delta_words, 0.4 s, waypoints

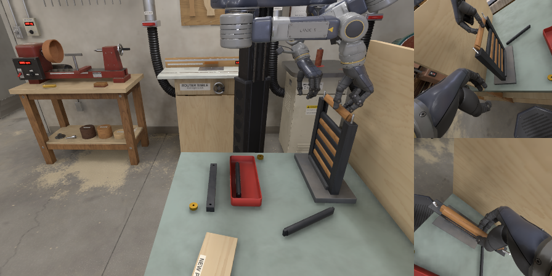R 415 290 733, -34 94 4, 94 34 -2, 12, tips 15 32 124, 23 59 125, 5 58 126, -10 43 56, -22 42 51. L 399 331 994, 0 100 1, -44 -1 90, 33, tips 15 -23 124, 23 -71 125, 6 -70 125, -10 -41 66, -22 -39 59. Base. Camera 578, -1 47 88, 100 3 0

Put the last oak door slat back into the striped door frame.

R right 1 near 1 tipnear 1 tipright 6 close 12t501520493i498490497m500491496r500500500l501499501 L right 0 open 1t500500500i500500500m500500500r500500499l500500500 B500500500
